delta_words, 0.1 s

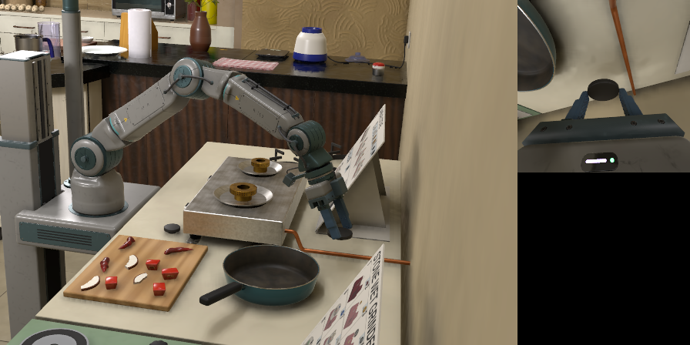R 217 622 1440, 40 89 -23, 49 0 87, 56. Base. Camera 719, 1 32 95, 100 -4 0

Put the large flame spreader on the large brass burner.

R left 47 up 26 away 39 cw 3 close 10 B500500500
